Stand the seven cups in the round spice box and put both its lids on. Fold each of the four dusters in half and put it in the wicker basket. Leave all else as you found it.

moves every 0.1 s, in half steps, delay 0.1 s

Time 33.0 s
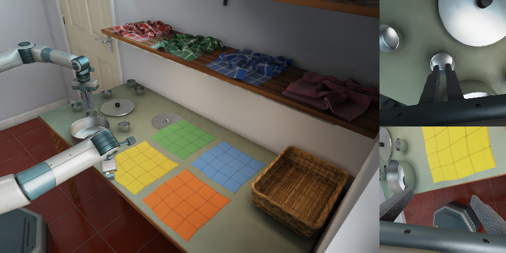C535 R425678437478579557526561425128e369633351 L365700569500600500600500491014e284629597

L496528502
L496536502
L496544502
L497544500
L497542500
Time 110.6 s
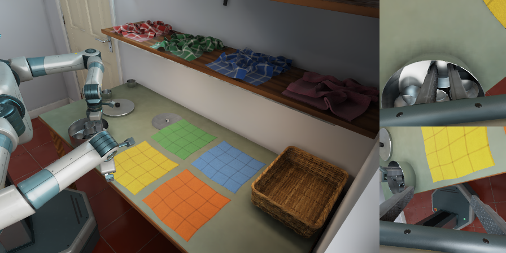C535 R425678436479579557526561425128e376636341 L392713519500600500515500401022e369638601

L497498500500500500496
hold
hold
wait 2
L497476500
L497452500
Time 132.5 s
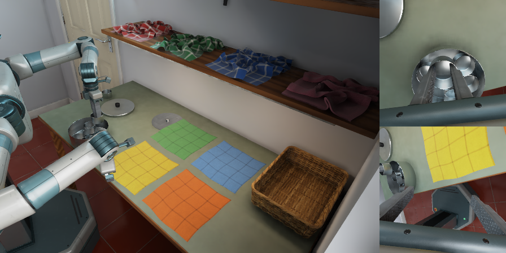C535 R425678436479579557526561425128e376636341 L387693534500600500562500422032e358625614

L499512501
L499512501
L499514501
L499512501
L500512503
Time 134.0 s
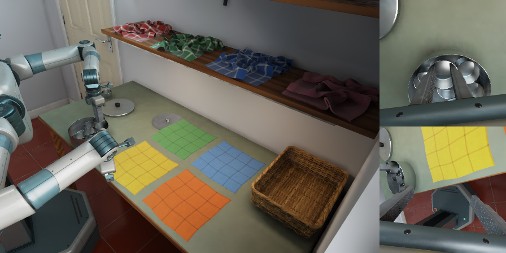C535 R425678436479579557526561425128e376636341 L388701535500600500562500422032e358631614

L497512500
L497512500
L497512500
L497514500
L499512501
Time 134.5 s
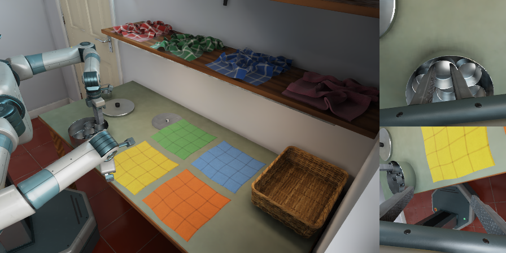C535 R425678436479579557526561425128e376636341 L388705535500600500562500422032e359633614

L497512500
L497512500
L497512500
L499512501
L499512501
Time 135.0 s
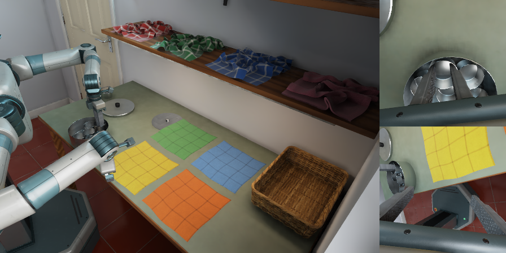C535 R425678436479579557526561425128e376636341 L388708535500600500562500422032e359635614

L499514501
L497514500
L497514500
L497512500
L497510500
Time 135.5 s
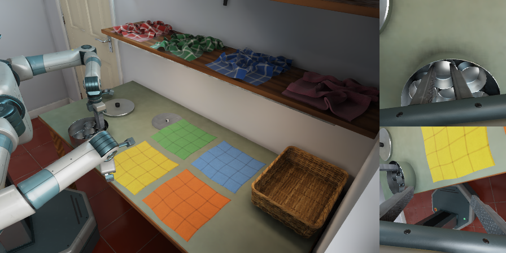C535 R425678436479579557526561425128e376636341 L388711535500600500562500422032e359637614

L499508501
hold
hold
hold
L497498500
L497498500500500500496
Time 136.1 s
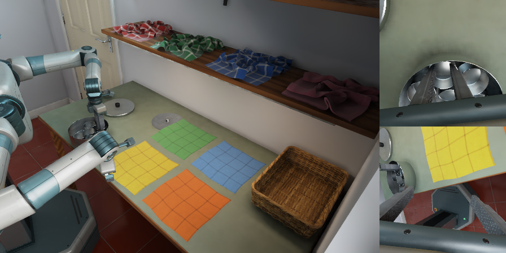C535 R425678436479579557526561425128e376636341 L388713535500600500562500422032e359639614

hold
L497498500500500500496
hold
L497498500499500499496
hold
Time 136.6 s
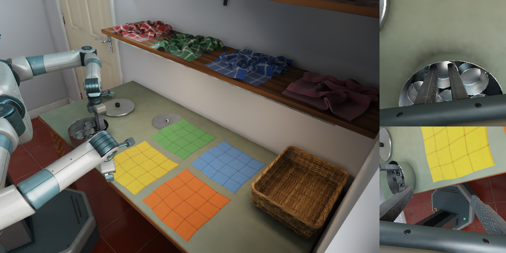C535 R425678436479579557526561425128e376636341 L388713535500600500562500422023e359639614

L497500500500500500496
hold
L497500500500500500497
L499498501
hold
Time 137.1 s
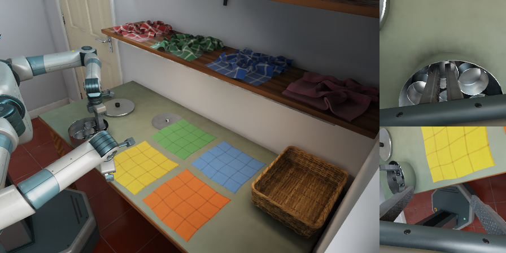C535 R425678436479579557526561425128e376636341 L388713535500600500562500422012e359639614

hold
hold
L497476500
L497454500
L497430503e500448497
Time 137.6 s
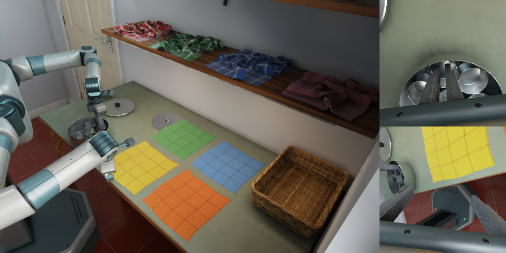C535 R425678436479579557526561425128e376636341 L388711535500600500562500422012e358638615

L496422510
L492424539
L488438570
L484460596
L481480604
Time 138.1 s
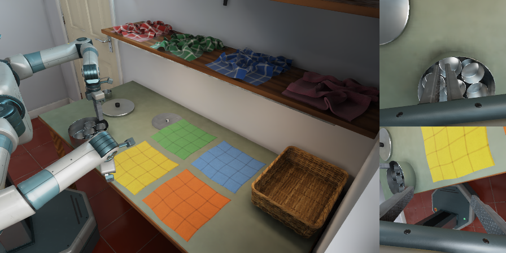C535 R425678436479579557526561425128e376636341 L387697542500600500562500422012e354628619

L483496606
L481502604
L481504607
L480504609
L480506609
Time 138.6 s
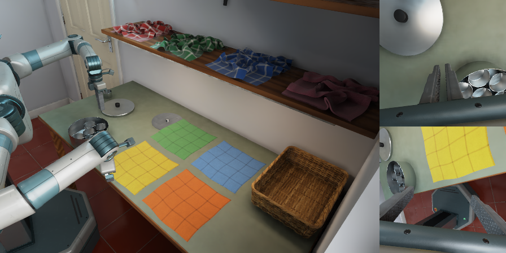C535 R425678436479579557526561425128e376636341 L383696565500600499562499422012e336629634

L480506609e416504545
L479506607503502500500
L479504607503506500500
L480506606500508500500
L480506606500510500500
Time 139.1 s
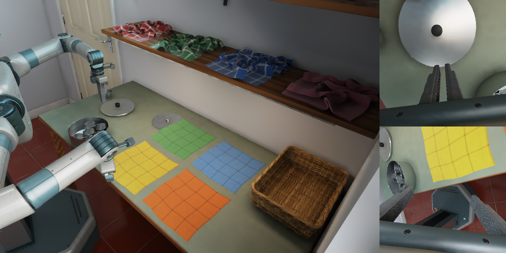C535 R425678436479579557526561425128e376636341 L379697588500600500561500421012e318630644

L480506606500512500500
L479504607501512499500
L479504607501512499500
L479504607503512500500e436500515
L478506604501512501500
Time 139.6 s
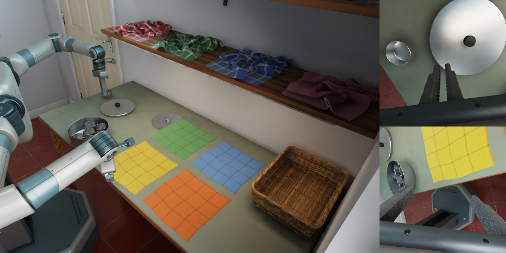C535 R425678436479579557526561425128e376636341 L376699609500600499554499416012e301633650

L478506604501512501500
L479504597500510500500
L482504586501510499500
L487502569501508499500
L490502550
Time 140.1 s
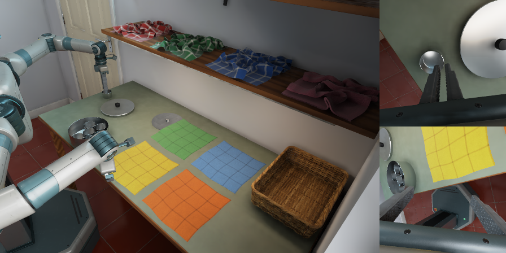C535 R425678436479579557526561425128e376637341 L372700632500600499546499411012e289634652

L493500529
hold
hold
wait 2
L499506501
L499514501
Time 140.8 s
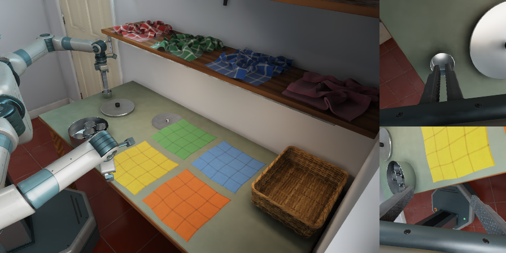C535 R425678436479579557526561425128e376637341 L371700637500600500545500411012e287634652

L499528501
L500536500
L500542500
L497542500e503512500
L497540500
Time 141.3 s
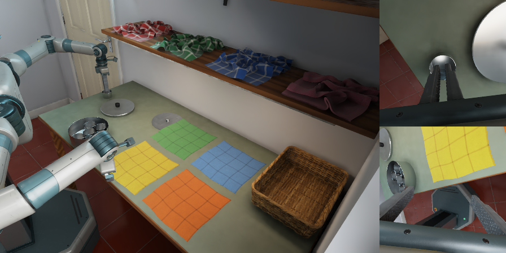C535 R425678436479579557526561425128e376637341 L371706637500600500545500411012e287637652

L497534500
L497526500
L499520499
hold
hold
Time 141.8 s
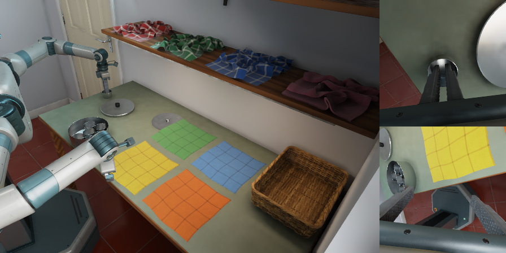C535 R425678436479579557526561425128e376636341 L371713637500600500545500411012e287639652

hold
L499498501500502500528
hold
hold
hold
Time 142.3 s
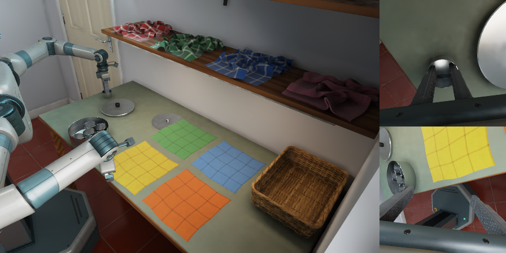C535 R425678436479579557526561425128e376636341 L371714637500600500545500411031e287639652

hold
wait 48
L497482492
L496464483
L494446468
L493442451
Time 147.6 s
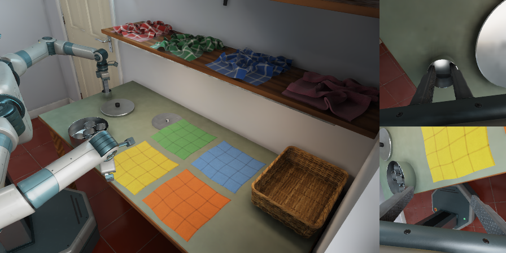C535 R425678436479579557526561425128e376636341 L371712636500600500544500410032e287638652

L492448434
L490460418
L490470407e528482496
L489476399
L489478399
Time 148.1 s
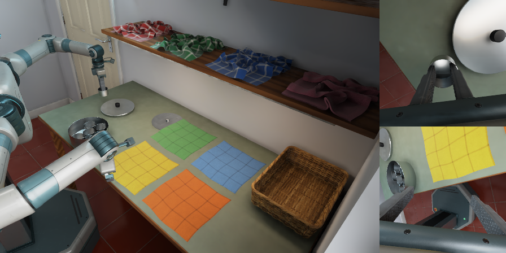C535 R425678436479579557526561425128e376636341 L369702622500600500544500410032e290635652

L489480399
L489478401
L489478401
L488476403
L488478403
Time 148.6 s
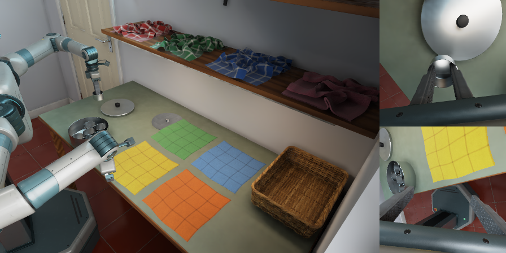C535 R425678436479579557526561425128e376636341 L368698602500600500544500410032e299632650

L488480403e567480480
L489482401e572480476
L491486403e578480471
L489490401e579486469
L488494403499506499500e580486462
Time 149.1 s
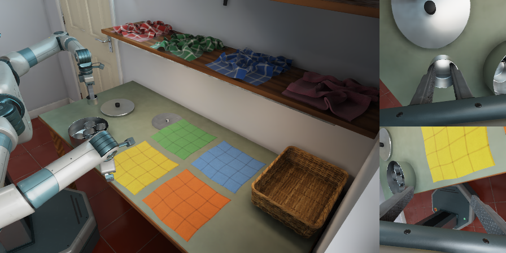C535 R425678436479579557526561425128e376636341 L366694579500600501545500410032e313628646

L488496403499512499500
L488498403499518501500
L489498401499520501500
L489500401499522501500
L489500401499522499500
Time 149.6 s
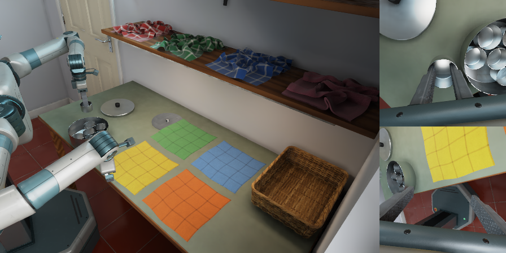C535 R425678436479579557526561425128e376637341 L364693558500600500537500407032e332625636

L489498401499522499500
L488498403499520499500
L488498409499518501500
L490500418499516501500
L493498437499514501500
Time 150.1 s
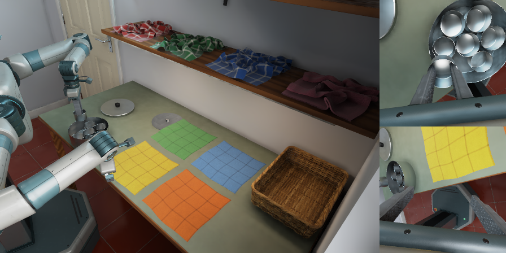C535 R425678436479579557526561425128e376637341 L362693537500600500522500402032e352623621

L493498454499510499500
L494498473
hold
hold
hold
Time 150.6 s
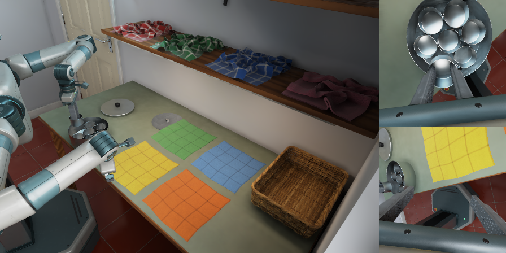C535 R425678436479579557526561425128e376637342 L361693527500600500515500401032e359622612

hold
hold
L499498501
hold
hold
L499500501
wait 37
L497504500
L497508500
L496512502
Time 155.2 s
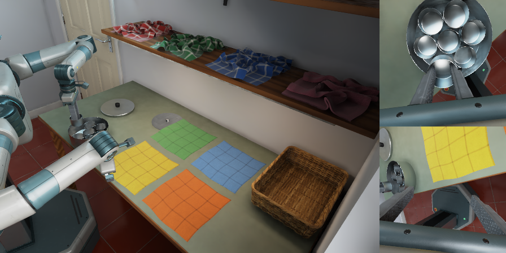C535 R425678436479579557526561425128e376637341 L362693527500600500515500401032e359622612

L496512502
L496514502
L496514502
L494512500
L493512502
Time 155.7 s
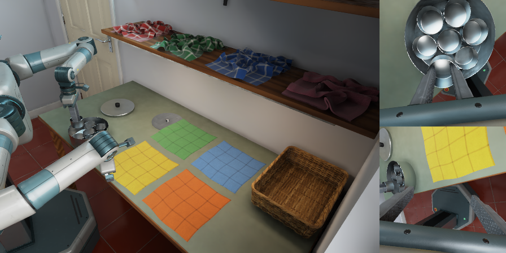C535 R425678436479579557526561425128e376637341 L361697527500600500515500401032e360625612

L493512502
L493512502
L493512502
L494512500
L496514502
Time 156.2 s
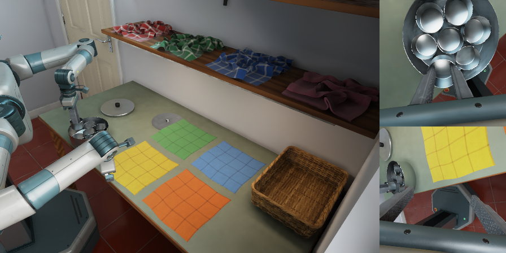C535 R425678436479579557526561425128e376637341 L361699528500600500515500401032e360627612

L497514500
L499514501
L497512500
L497512500
L497512500
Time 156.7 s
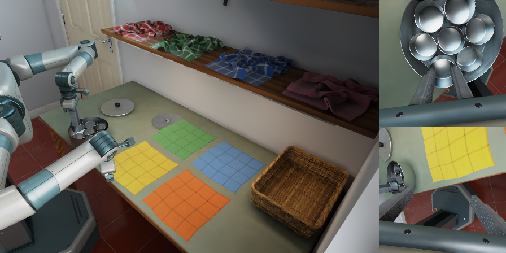C535 R425678436479579557526561425128e376637341 L360703528500600500515500401032e360630612

L499514501
L499514501
L497512500
L497512500
L497512500
